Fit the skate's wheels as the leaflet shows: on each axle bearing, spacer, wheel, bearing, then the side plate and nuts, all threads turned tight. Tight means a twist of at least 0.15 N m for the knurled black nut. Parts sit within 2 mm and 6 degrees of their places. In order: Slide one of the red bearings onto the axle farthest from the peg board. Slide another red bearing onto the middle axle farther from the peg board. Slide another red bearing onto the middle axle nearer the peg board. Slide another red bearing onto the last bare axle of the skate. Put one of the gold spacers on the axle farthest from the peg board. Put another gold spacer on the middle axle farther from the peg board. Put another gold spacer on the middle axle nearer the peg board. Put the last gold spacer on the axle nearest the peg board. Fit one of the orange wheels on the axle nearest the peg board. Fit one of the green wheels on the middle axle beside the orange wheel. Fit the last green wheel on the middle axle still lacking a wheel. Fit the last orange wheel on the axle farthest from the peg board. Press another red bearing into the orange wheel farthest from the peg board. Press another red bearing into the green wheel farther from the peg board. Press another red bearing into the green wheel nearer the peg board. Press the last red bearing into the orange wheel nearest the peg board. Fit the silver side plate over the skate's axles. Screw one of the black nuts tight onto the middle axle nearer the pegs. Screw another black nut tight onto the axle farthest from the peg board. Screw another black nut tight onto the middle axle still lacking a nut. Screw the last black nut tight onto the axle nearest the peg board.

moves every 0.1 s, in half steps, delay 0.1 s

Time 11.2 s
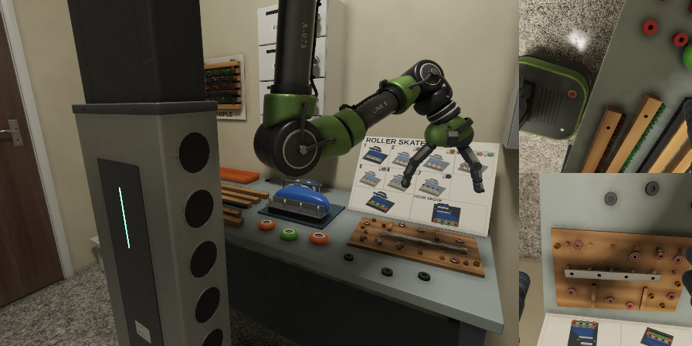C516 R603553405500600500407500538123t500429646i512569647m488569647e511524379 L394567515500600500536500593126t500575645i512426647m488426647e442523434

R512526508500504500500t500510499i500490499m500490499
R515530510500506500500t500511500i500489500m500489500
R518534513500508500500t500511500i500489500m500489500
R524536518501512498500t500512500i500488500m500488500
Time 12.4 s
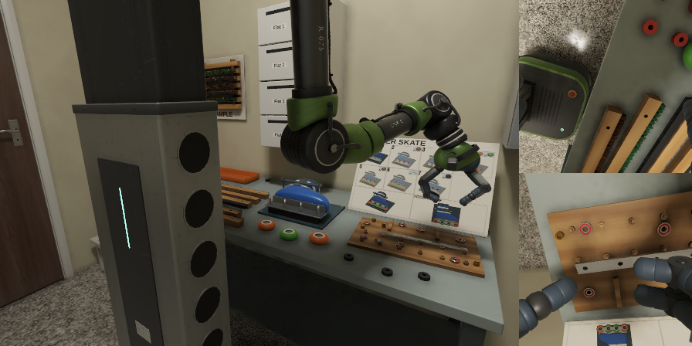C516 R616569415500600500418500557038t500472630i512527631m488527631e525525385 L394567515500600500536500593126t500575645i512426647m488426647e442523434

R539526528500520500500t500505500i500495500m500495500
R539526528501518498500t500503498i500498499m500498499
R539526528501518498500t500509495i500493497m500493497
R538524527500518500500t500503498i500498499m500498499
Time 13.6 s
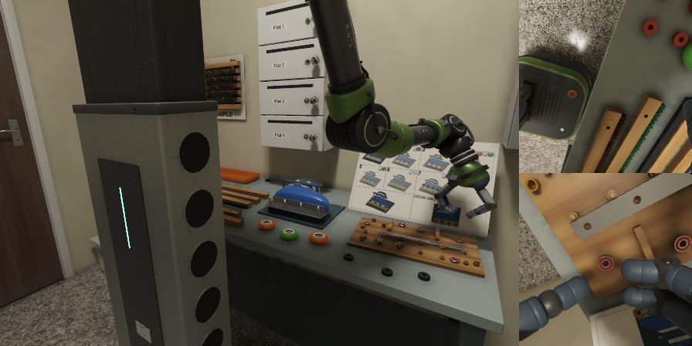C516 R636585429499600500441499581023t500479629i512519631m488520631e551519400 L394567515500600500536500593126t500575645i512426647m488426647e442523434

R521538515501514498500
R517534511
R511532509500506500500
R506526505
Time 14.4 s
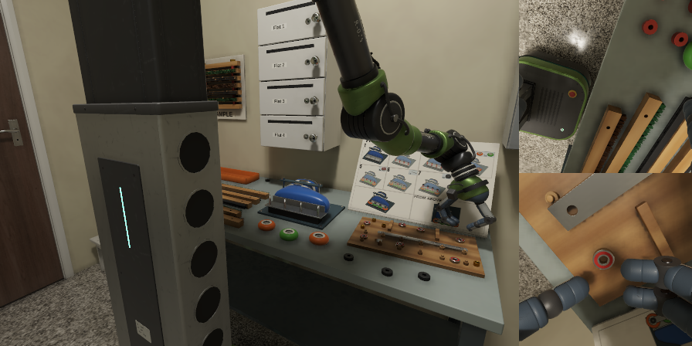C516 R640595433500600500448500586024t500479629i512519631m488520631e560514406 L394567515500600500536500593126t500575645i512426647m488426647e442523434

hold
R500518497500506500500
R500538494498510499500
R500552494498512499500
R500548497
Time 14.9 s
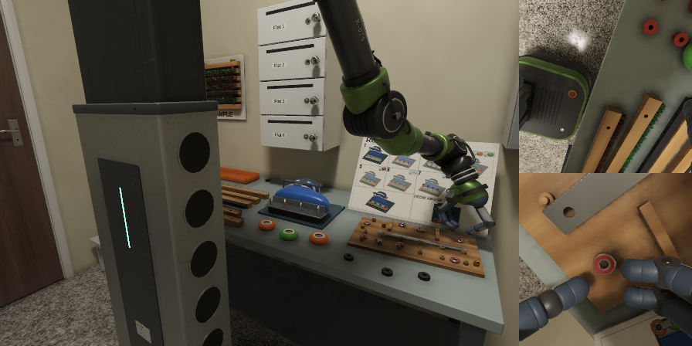C516 R641599432500600500451500587024t500479629i512519631m488520631e562513407 L394567515500600500536500593126t500575645i512426647m488426647e442523434

R498538499
R498526499
hold
R498504499
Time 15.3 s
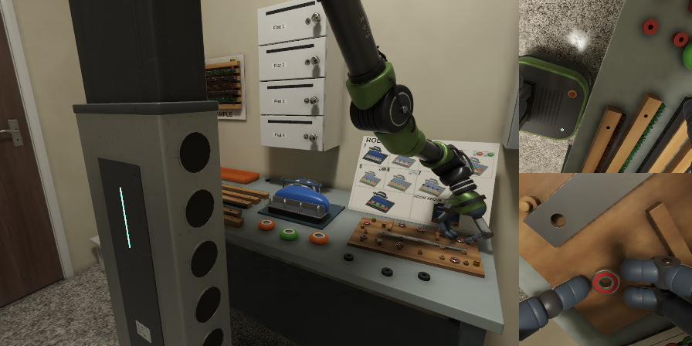C516 R641606432500600499453501588023t500479629i512519631m488520631e566510409 L394567515500600500536500593126t500575645i512426647m488426647e442523434

hold
hold
Rt500504500i500496500m500496500
Ri500495500m500495500
Rt500504500i500495500m500495500
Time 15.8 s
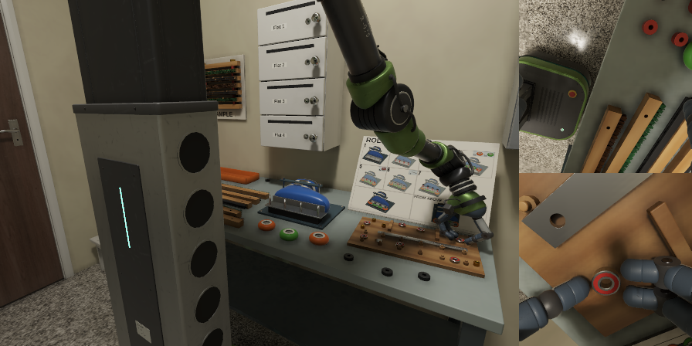C516 R641606432501600499453501588023t500480629i512519631m488520631e566510410 L394567515500600500536500593126t500575645i512426647m488426647e442523434

Rt500505500i500495500m500495500
Ri500495500m500495500
Rt500500501i500499500m500495500
Rt500501499i500499499m500499499
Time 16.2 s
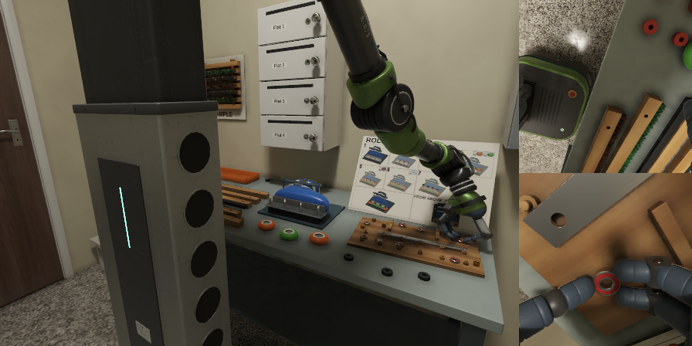C516 R641606432501600499453501588013t500484630i512514631m488514631e566510410 L394567515500600500536500593126t500575645i512426647m488426647e442523434

Rt500504498i500497498m500497498
Rt500507496i500495497m500496497
Rt500508496i500494497m500495497
R498498499
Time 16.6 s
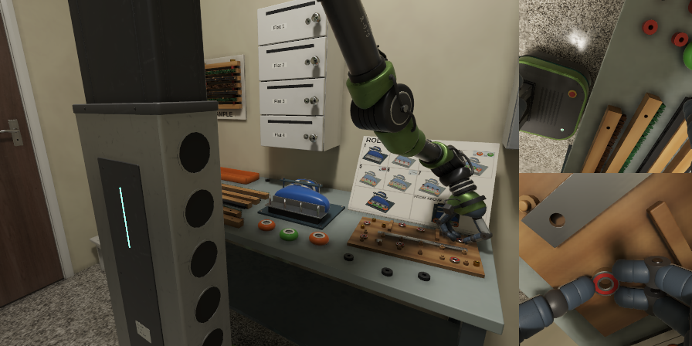C516 R641606432501600500453501588012t500484629i512513631m488513631e566510410 L394567515500600500536500593126t500575645i512426647m488426647e442523434

R498482499
R494460500t500504499
R471428512500496500500t500505498m500495497
R441404526500492500500
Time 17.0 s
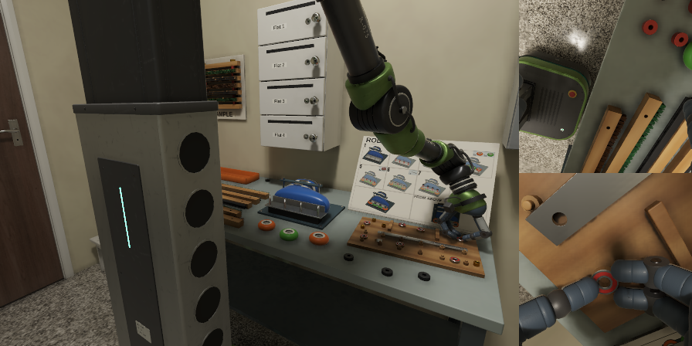C516 R641602433500600499453501588009t500486628i512512630m488513630e562512408 L394567515500600500536500593126t500575645i512426647m488426647e442523434

R402402545500484500500
R373414557500476500500
R354436567502468501500
R345452571500464503500
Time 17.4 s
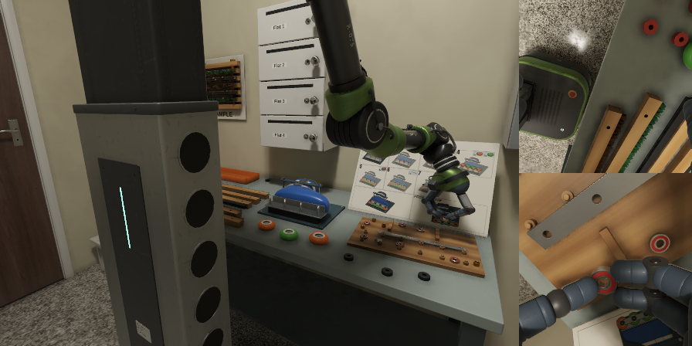C516 R625587440501600500445501583009t500486628i512512630m488512630e544520402 L394567515500600500536500593126t500575645i512426647m488426647e442523434

R344464572500462503500
R341470573499462502500t500507496m500495498
R341476573500462500500
R340480574502462501500
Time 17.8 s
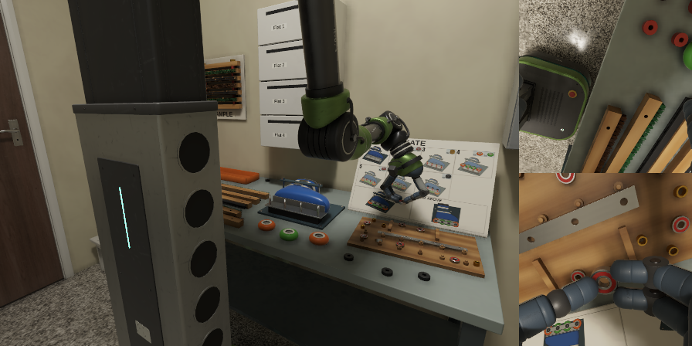C516 R602581451501600499430501571009t500486628i512512630m488512630e534523398 L394567515500600500536500593126t500575645i512426647m488426647e442523434

R340484574502462501500
R340488574500462503500
R340492574500462503500
R340494574500462503500
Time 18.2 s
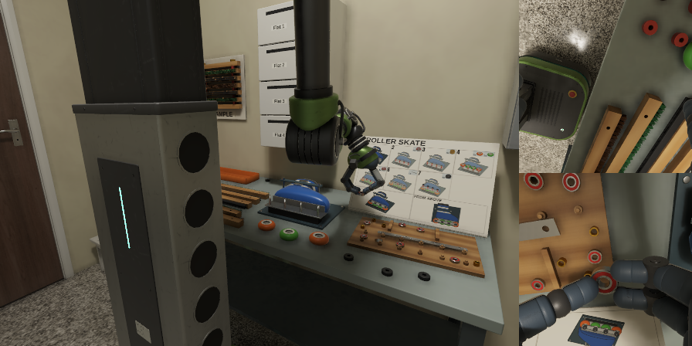C516 R575578464501600500416501554009t500486628i512512630m488513630e526524394 L394567515500600500536500593126t500575645i512426647m488426647e442523434

R339496576500462503500
R339498576500464503500
R339502576500464503500
R340506574502464501500
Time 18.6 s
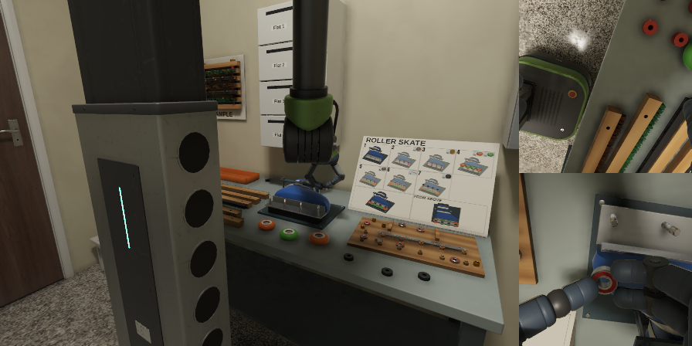C516 R545578478501600499405501532009t500486628i512512630m488513630e522524399 L394567516500600500536500593126t500575645i512426647m488426647e442523434

R340510574502466501500
R344512572502470501500
R361518565500478503500
R388520552500486503500i500496498m500496498
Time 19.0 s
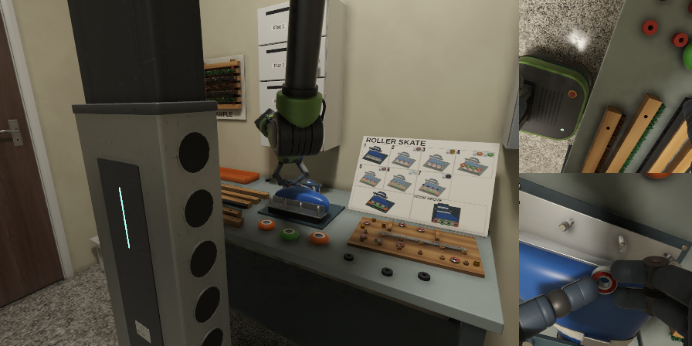C516 R521579489501600499401501516009t500486628i512512630m488513630e518522407 L394567516500600500536500593126t500575645i512426647m488426647e442523434

R429516531
R466506513
hold
hold
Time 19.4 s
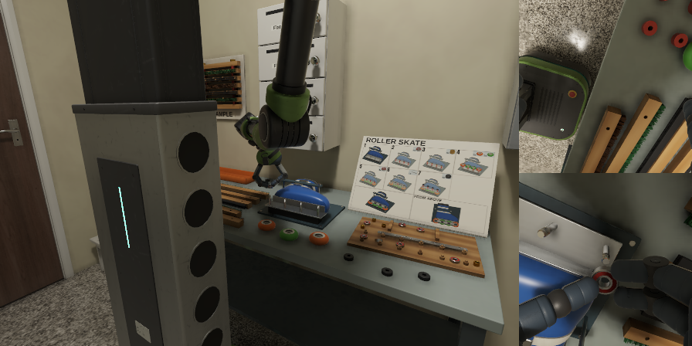C516 R506582497501600499400501510009t500487628i512513631m488513630e513519416 L393568516500600500536500593126t500575645i512426647m488426647e442523434

hold
hold
hold
R501510498498500493500
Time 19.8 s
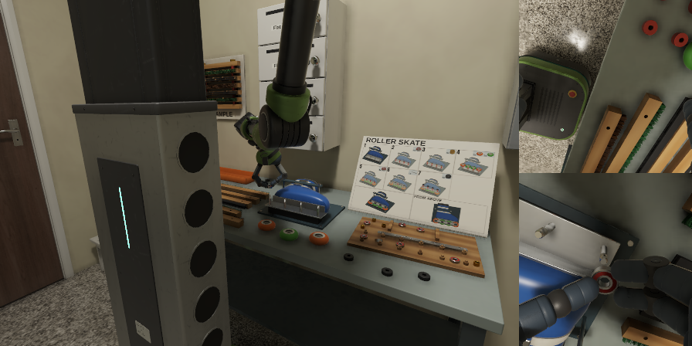C516 R506582497500600499400500510009t500487628i512513631m488513630e513519416 L393567516500600500536500593126t500575645i512426647m488426647e442523434

R503522497495500488500 L500498497
R501530496495498485500
R501530496495498488500t500507495m500496499
R500524497
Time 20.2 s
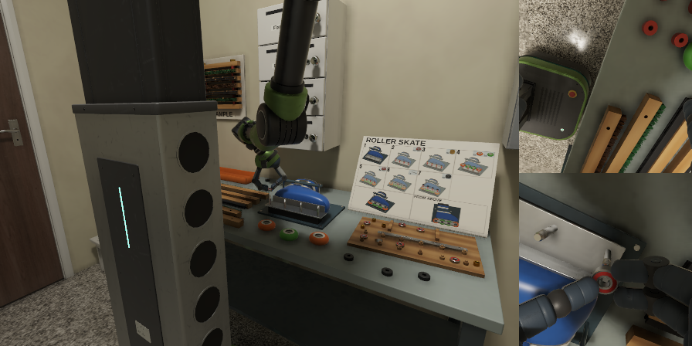C516 R507586496507600496401508509009t500487628i512513631m488513631e511517419 L393567516500600500536500593126t500575645i512426647m488426647e442523434

R500518497
R500514497
R500512497t500506497i500494498m500494497
hold
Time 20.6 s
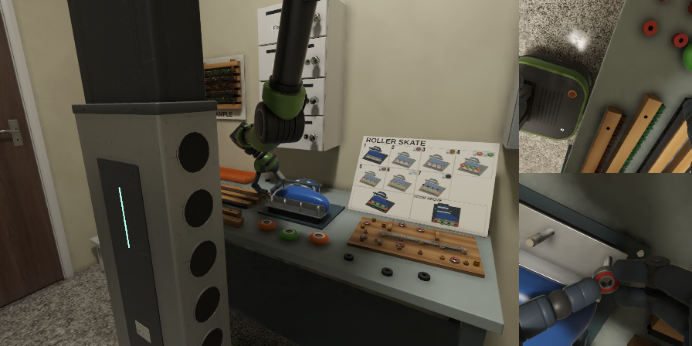C516 R507589496509600496401509509009t500488626i512513631m488514632e510517420 L393567516500600500536500593126t500575645i512426647m488426647e442523434

R501504498
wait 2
R501502498t500503499i500497499m500497499
R501500498t500500501i500499500m500499500
R501496498t500498500i500502500m500502500
R501492498t500497500i500503500m500503500
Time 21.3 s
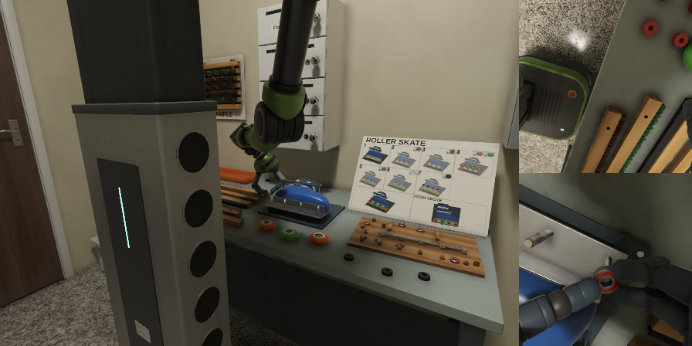C516 R507589496509600496401509509009t500487627i512513631m488514632e510517420 L393567515500600500536500593126t500575645i512426647m488426647e442523434

R505476497505500507500
R507462495508500512500t500498501i500503500m500503500
R507464495508500512500t500498502m500502499
Rt500498502i500501499m500501499
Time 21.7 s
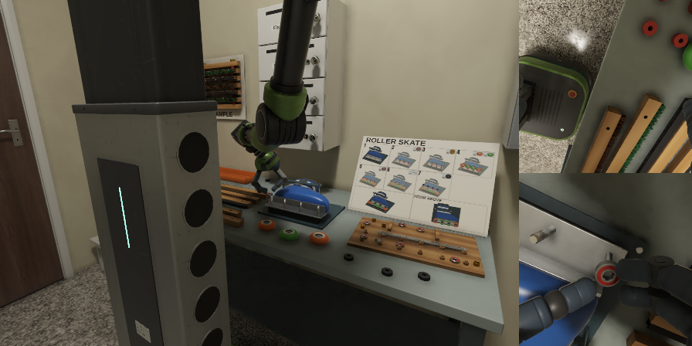C516 R507585496505600499401505509015t500485627i512516631m488517632e512519416 L393567516500600500536500593126t500575645i512426647m488426647e442523434

Rt500498502m500500499
hold
hold
Rt500506507i500490503m500490503
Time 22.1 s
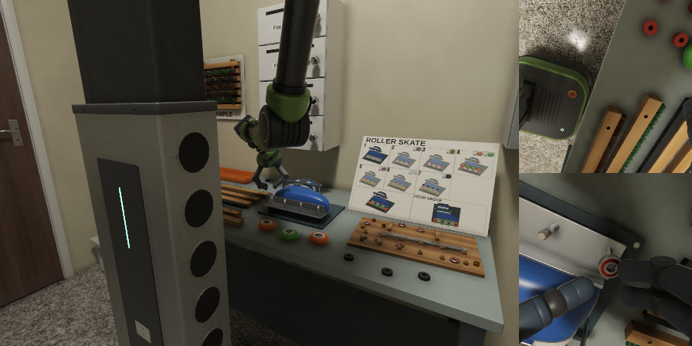C516 R507584496503600500400503509018t500483629i512517630m488517631e513519416 L393567516500600500536500593126t500575645i512426647m488426647e442523434

Rt500511506
Rt500511506i500490503m500490503
Rt500512505i500489502m500489502
Rt500505506i500489502m500489502
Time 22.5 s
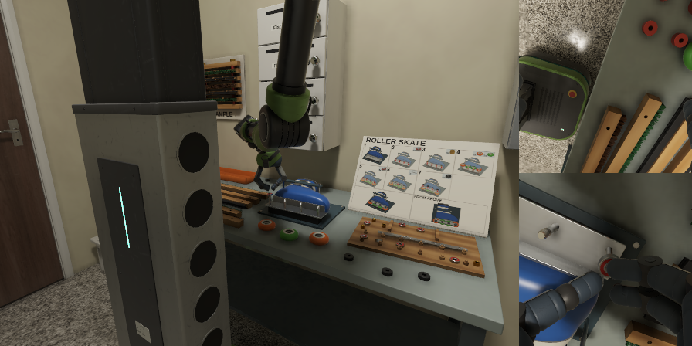C516 R507584496503600500400503509000t500492636i512508634m488508634e513519416 L393567516500600500536500593126t500575645i512426647m488426647e442523434

Rt500499507i500492502m500492502
Rt500496506i500497504m500497504
Ri500501505m500501505
Ri500503505m500503505
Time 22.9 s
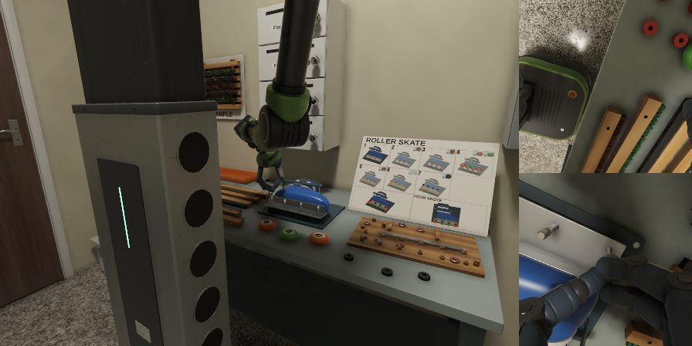C516 R507584496503600500400503509000t500492644i512501638m488501638e513519416 L393567516500600500536500593126t500575645i512426647m488426647e442523434

Ri500505505m500505505
Ri500505505m500505505
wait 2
R503510497
R501522496
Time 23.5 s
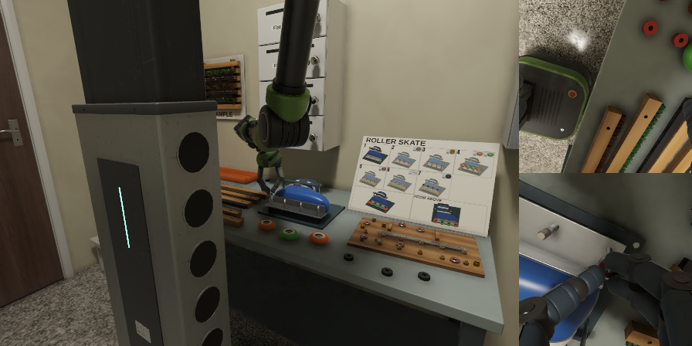C516 R507584496503600500400503509000t500491645i512508647m488508647e513519416 L393567516500600500536500593126t500575645i512426647m488426647e442523434

R501530496
R503538497m500499499
R503546497i500499500
R505554497t500503499i500500501
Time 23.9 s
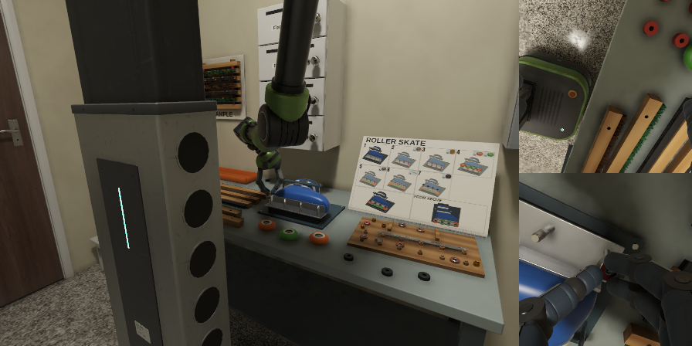C516 R506586496502600500400502509003t500487646i512508645m488507645e512518417 L393567515500600500536499593126t500575645i512426647m488426647e442523434

R507554495t500507498i500500503m500501502
R505502504500500500500t500513496i500499503m500501504
R503504505t500519494i500497503m500500504
R503506505
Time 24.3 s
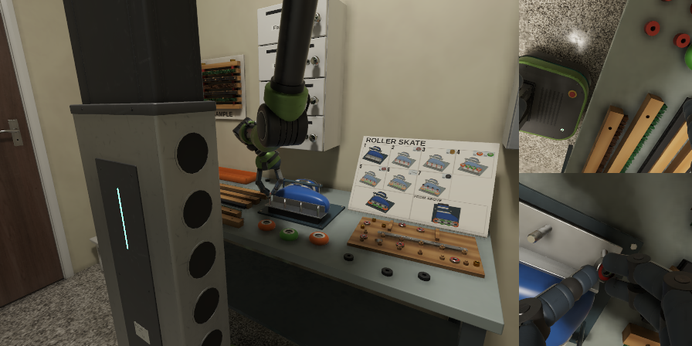C516 R506586496502600501400502509003t500487646i512507646m488507646e512518417 L393568515501600500536499593126t500575645i512426647m488426647e442523434

Rt500505498i500501500m500501500
Rt500503498i500499499
R498508496t500499500i500497497m500501499
R498504496t500497501i500495497
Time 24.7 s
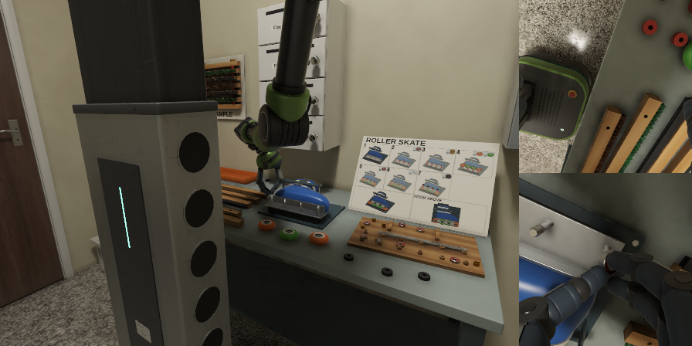C516 R507586498502600501400502509000t500493644i512510647m488508647e512518417 L393567515500600500536500593126t500575645i512426647m488426647e442523434

R501502496t500496502i500494497
R501500496t500495503i500494498
R503498497
Rt500476501i500530502m500522497
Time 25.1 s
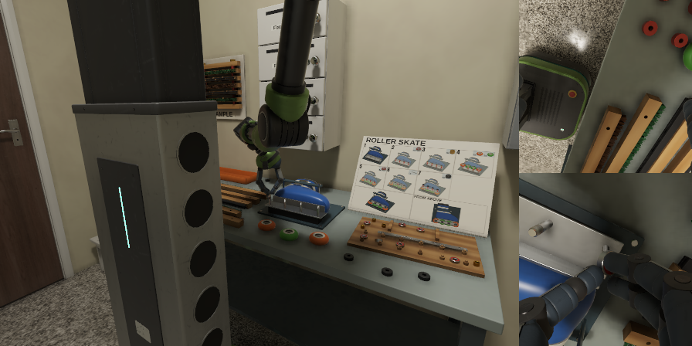C516 R507585497502600501400502509002t500488647i512507645m488508647e512518417 L393567516500600500536500593126t500575645i512426647m488426647e442523434

R504500493t500467499i500537501m500524484
R502500491499500502500
R503500490497502500500m500510488
R502500491m500497496
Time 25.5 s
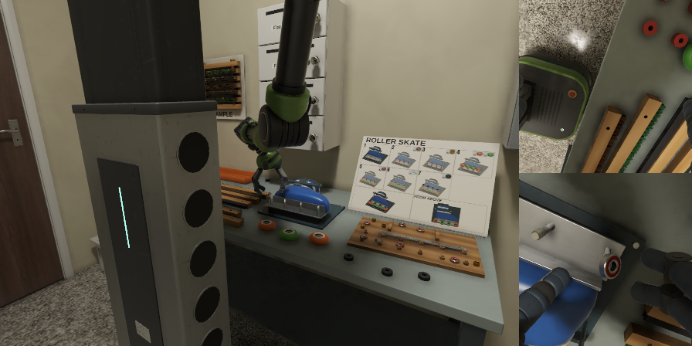C516 R507586497502600500400502509058t500458646i512540647m488528633e513519416 L393567516500600500536500593126t500575645i512426647m488426647e442523434

R502500494m500490499
Rt500504499i500497500m500498499
Rt500520495i500485497m500493496
Rt500504493i500495492m500495500
